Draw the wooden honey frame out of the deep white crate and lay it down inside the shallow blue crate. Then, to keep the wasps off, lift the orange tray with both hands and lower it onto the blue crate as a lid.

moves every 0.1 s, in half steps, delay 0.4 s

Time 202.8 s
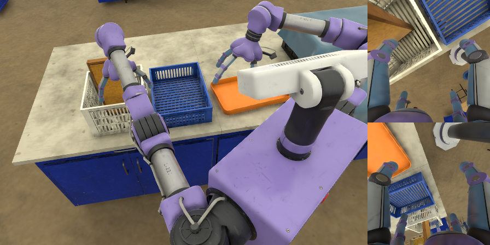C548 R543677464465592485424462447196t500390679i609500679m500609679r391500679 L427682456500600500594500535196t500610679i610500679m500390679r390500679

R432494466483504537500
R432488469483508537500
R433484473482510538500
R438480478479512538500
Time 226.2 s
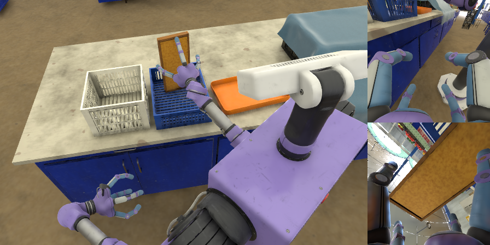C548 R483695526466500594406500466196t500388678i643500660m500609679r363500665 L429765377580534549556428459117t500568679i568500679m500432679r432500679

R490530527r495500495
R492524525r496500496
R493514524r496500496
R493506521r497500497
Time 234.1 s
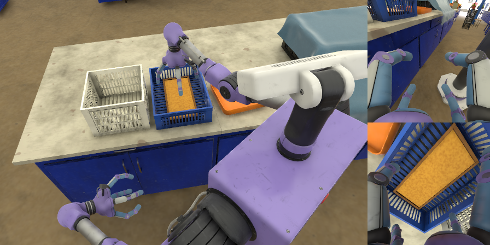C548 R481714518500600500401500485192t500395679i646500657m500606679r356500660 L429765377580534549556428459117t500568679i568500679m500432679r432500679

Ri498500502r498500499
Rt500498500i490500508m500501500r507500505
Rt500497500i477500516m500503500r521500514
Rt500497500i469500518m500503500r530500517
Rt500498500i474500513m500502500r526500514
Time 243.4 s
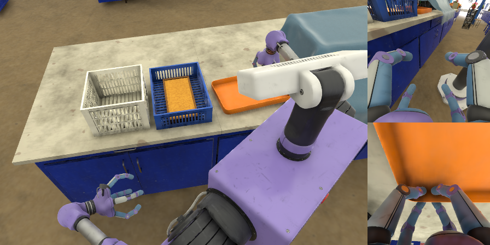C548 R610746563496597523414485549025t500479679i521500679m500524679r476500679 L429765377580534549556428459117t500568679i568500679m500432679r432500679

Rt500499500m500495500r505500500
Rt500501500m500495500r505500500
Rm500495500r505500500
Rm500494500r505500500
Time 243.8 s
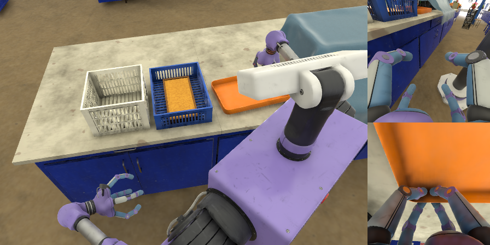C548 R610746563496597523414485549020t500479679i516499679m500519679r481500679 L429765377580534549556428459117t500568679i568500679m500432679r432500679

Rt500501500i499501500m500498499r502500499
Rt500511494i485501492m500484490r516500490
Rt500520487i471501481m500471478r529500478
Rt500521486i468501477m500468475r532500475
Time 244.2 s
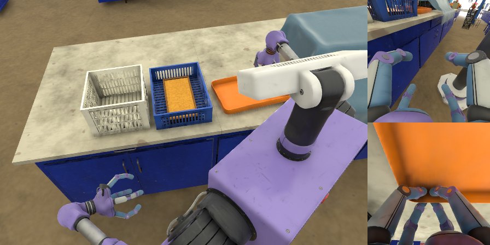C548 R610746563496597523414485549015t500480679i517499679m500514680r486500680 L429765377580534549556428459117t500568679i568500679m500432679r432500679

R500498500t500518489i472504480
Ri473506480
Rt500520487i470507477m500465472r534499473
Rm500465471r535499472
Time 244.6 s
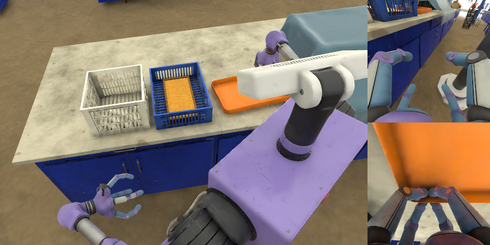C548 R610746563496597523414485549006t500485676i512496676m500511678r489500677 L429765377580534549556428459117t500568679i568500679m500432679r432500679

Ri470508477
hold
R497500497 L504498504
R494500492500496500500i470509477m500465472 L511498508501502499500
R490500482500490500500 L524494518504502496500
R484500470501486501500 L538490532507504493500
R480500458500482503500i470510477 L554486545508504491500
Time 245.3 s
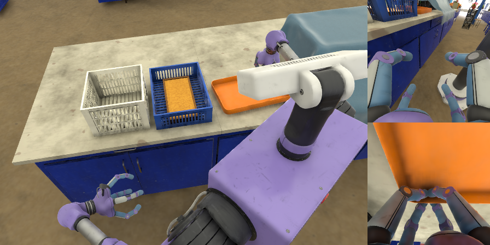C548 R610746563496597523414485549005t500486676i512496676m500510677r490501677 L429765378580534549556428459117t500568679i568500679m500432679r432500679

R474500449499478504500 L562482554508506489500
R469500441499474504500 L567482555510506487500
R467500439497474503500i470511477 L567482558511506489500
R467500436497474503500 L569482558511506489500
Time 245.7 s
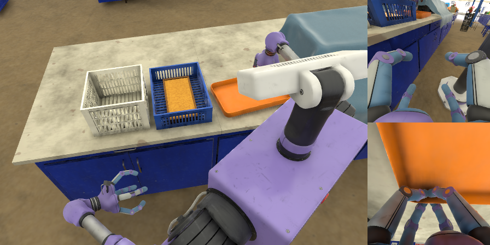C548 R607746557494597522410485541005t500486676i511496676m499511677r490501677 L437763384583528549552428454117t500568679i568500679m500432679r432500679

R466500438496474504500t499518488i470512477m500465471r535498472 L569482558511506489500
R466500435496474504500 L568482556510506487500
R466500435496474504500 L567482558510506487500
R469500438496476504500 L564482555511506489500
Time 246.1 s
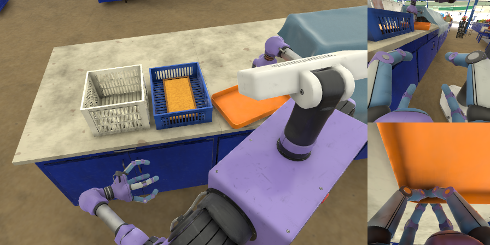C548 R599746544489597519404484525005t500487676i511496676m500511677r490501677 L452759396587517547543427447117t500568679i568500679m500432679r432500679

R474498446496480504500t499518488i471513477m499464471 L560484548510504490500
R480498460497484503500 L547488538508502491500
R486500475499490504500 L530492527506502494500
R493500487499494504500t499517489i471514477m499464470r535497472 L516496516
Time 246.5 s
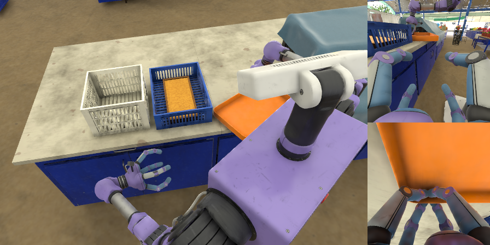C548 R592746530485598515402484508005t500487676i511496676m500511678r490501677 L466755408590506543534428439117t500568679i568500679m500432679r432500679

R497498494
Rt499517489i471515477
hold
hold
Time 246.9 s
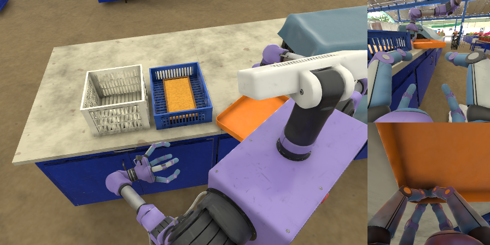C548 R589746524483598513401483500005t500487676i511497676m500511678r490501677 L473752414591500542530429436117t500568679i568500679m500432679r432500679

Rt499516490i471516477
hold
R493500496
R484500487t499516490i471517477m499463469r535496471
R470500473499502501500
R457500460497502503500t499515490i471518477r535495471
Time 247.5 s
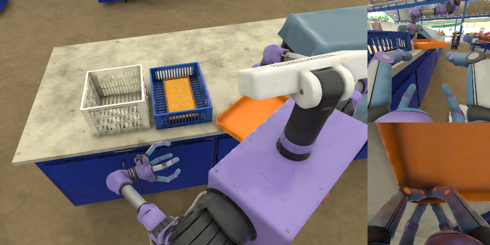C548 R589746524483598512402483500005t500487676i511497676m500511678r490501677 L474752414591500542530429436117t500568679i568500679m500432679r432500679

R448500451497502503500
R442502445497502503500t499515491i471520477m498462468
R439500445499504504500t499514491
R439500445499504504500t499514491m498463469r535494471
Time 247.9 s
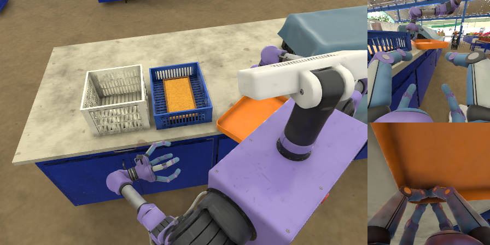C548 R584746518483598511402483500004t500487675i511496676m500511678r490502677 L473752414591500542530429436117t500568679i568500679m500432679r432500679

R440502444497502503500t499514491
R438502444496502504500t499514491
R438500444t499514491
R440502444497504503500t499514491
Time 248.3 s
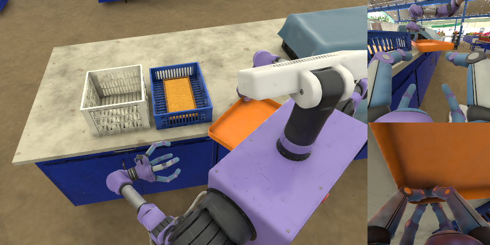C548 R571746507482598511402482502004t500487676i511496676m500511678r490502677 L474752414591500542530429436117t500568679i568500679m500432679r432500679

R440502444497504503500t499514491
R440502446496502504500t499514491i472519477
R445502448t499514491m498462468
R452502455497502503500t498514491
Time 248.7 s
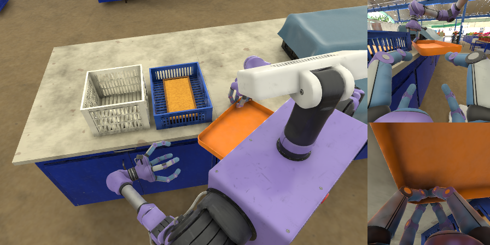C548 R559746494482598509402481504004t500487676i511497676m500511678r490501677 L474752414591500542530429436117t500568679i568500679m500432679r432500679

R465502468t498514491
R477502480t498514491
R487502490t498514492
Rt498513492
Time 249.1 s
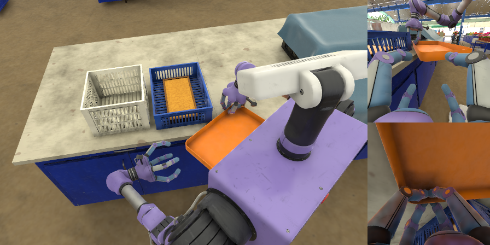C548 R547746483481598507402480505004t500487675i511497676m500511678r490501677 L474752414591500542530429436117t500568679i568500679m500432679r432500679

Rt498513492
Rt498513492
Rt498513492 Lt500499500i499500500m500501500r501500500
Rt498513492i473519478 L506498503500502500500
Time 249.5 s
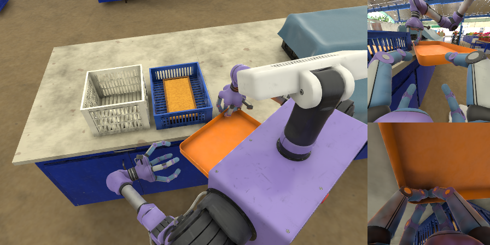C548 R544746481481598507402480506004t500487676i511497676m499511678r490501677 L473752414591500542530429436117t500568679i568500679m500432679r432500679

Rt498513492 L511494506500504500500
Rt498513492m498462467 L520486514500508500500t500496500i494500500m500506500r506500500
Rt498513492 L527482518501510501500t500499500i499500500m500501500r501500500
Rt498513492 L531482523503512500500t500496500i494500500m500506500r506500500
Rt498513492 L531486520501512499500t500499500i501500500m500499500r499500500
Rt498513492 L531490520500512500500i501500500m500499500r499500500
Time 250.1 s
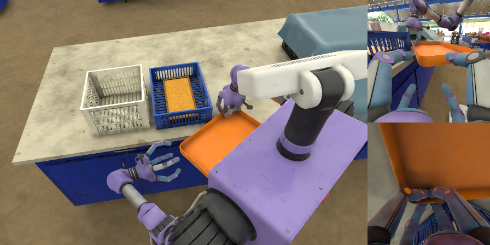C548 R544746481481598507402480506004t500487676i511497676m499511678r490501677 L475752415591500540529429435116t500568679i568500679m500432679r432500679

Rt498513492 L530496518499512501500i501500500m500499500r499500500
R500502500t498513492 L528498520501512501500
Rt498513492m498461467 L527500518500512500500t500499500i499500500m500501500r501500500
Rt498513492 L525500517500510500500t500496499i494500499m500506499r506500499
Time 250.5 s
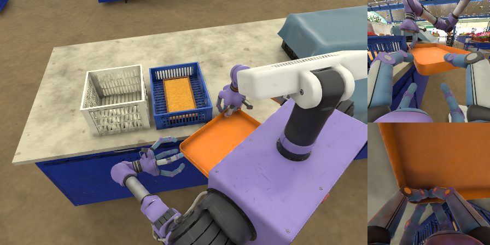C548 R544746481481598507402481506004t500487676i511497676m499511678r490501677 L482748419595500533523430432109t500564679i564500679m500436679r436500679

Rt498512492 L523502514500508500500t500499500i499500500m500501500r501500500
Rt498512492m498461466 L517500511500506500500t500495499i493500499m500507499r507500499
Rt498512492 L513500507499504501500t500500501i501500501m500499501r499500501
Rt498512492
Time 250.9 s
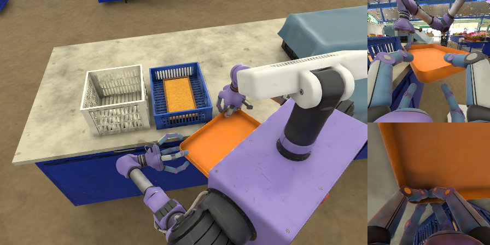C548 R544746481481598507402481506004t500487676i511497676m499511678r490501677 L488748422597500524517430430109t500564679i564500679m500436679r436500679

Rt498512492
Rt498512493i473519479 Lt500501500
Rt498512493 Lt500494500i494500500m500505500r505500500
Rt498512493 Li494500500
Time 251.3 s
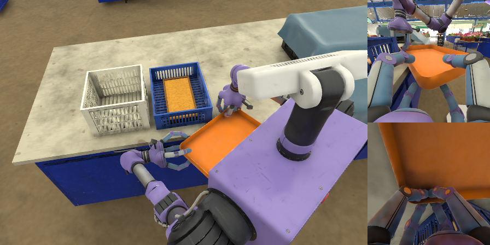C548 R544746481481598507402480506004t500487675i511497676m499511678r490501677 L491748424598500520515430430102t500561679i561500679m500439679r439500679

Rt498512493 Lt500494500i494500500m500506500r506500500
Rt498512493i474519479 Lt500494500i494500500m500506500r506500500
Rt497512493 Lt500494500i494500500m500506500r506500500
Rt497512493r536494470 Lt500494500i494500500m500506500r506500500
Rt497512493 Lt500494500i494500500m500506500r506500500
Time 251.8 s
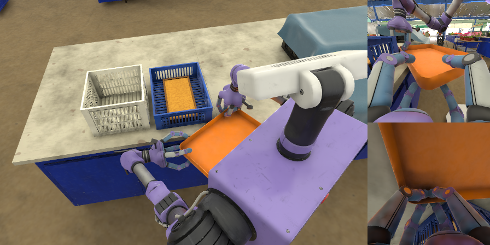C548 R544746481481598507402480506004t500487675i511497676m499511678r490501677 L491748424598500520515430430096t500557679i557500679m500442679r442500679

Rt497512493m498461465 Lt500494500i494500500m500506500r506500500
Rt497512493 Lt500494500i494500500m500506500r506500500
Rt497512493 Lt500494500i494500500m500506500r506500500
Rt497512493 Lt500494500i494500500m500506500r506500500
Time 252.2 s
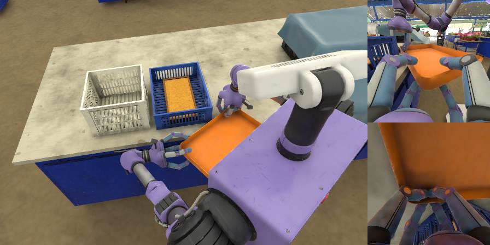C548 R544746481481598507402480506004t500487676i511497676m500511678r490501677 L491748424598500520515430430081t500550679i551500679m500449679r449500679

Rt497512493 Lt500494500i494500500m500506500r506500500
Rt497511493 Lt500494500i494500500m500506500r506500500
Rt497511493 Lt500494500i494500500m500506500r506500500
Rt497511493m498460465 Lt500494500i494500500m500506500r501500500
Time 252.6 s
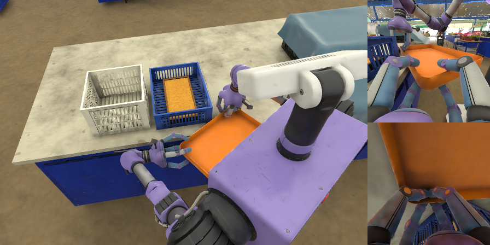C548 R544746481481598507402480506004t500487676i511497676m499511677r490501677 L491748424598500520515430430066t500542679i543500679m500456679r456500679

Rt497511493 Lt500494499i494500499m500501499r500500499
Rt497511494 Lt500494500i493500499
Rt497511494 Lt500499500i493499499
Rt497511494i474519480 Lt500501500i494499500
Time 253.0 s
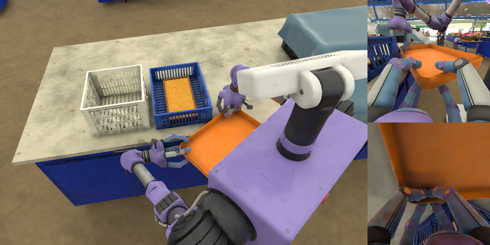C548 R544746481481598507402480506004t500487676i511497676m499511677r490501677 L491748424598500520515430430053t500534679i537500680m500462680r462500680

Rt497511493 L500500500i494499500
Rt497511493 Li494499500
Rt497511493 Li493499499
Rt497511494i475519480m497460464 Li492499499
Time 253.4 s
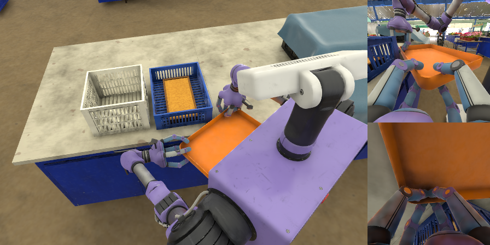C548 R544746481481598507402480506004t500487676i511497676m499511677r490501677 L491748424598500520515430430049t500530679i531501679m499461679r461499679

Rt497511494 Li492499499
Rt497511494 Li492499499
Rt497511494 Li491498498
Rt497511494 Li491498498
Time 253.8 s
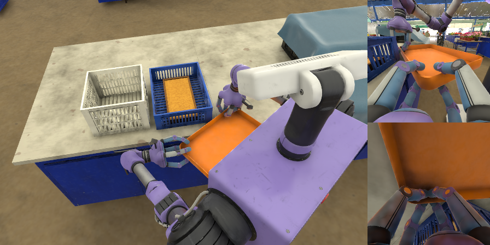C548 R544746481481598507402480506004t500487676i511497676m499511677r490501677 L491748424598500520515430430050t500531679i527501680m499461679r461499679

Rt497511494 Li491498498m501501500
Rt497511493 Lt500498499i493498497m501504499r503501499
Rt497511493 Lt500492497i486498492m501512496r512501496
Rt497511494 Lt500487494i478497487m501519492r519501492
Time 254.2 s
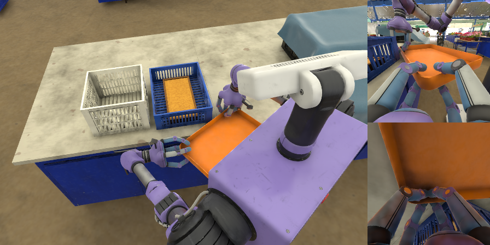C548 R544746481481598507402480506004t500487676i511497676m499511677r490501677 L491748424598500520515430430050t500531679i521502681m499461679r460499679

Rt497510494 Lt500488494i477497486m501521490r521501491
Rt497510494 Li481496489m502520491
Rt497510494 Lt500494497i490493495r519503492
Rt496510494 Li494491498m503520492r519504492
Rt496510494
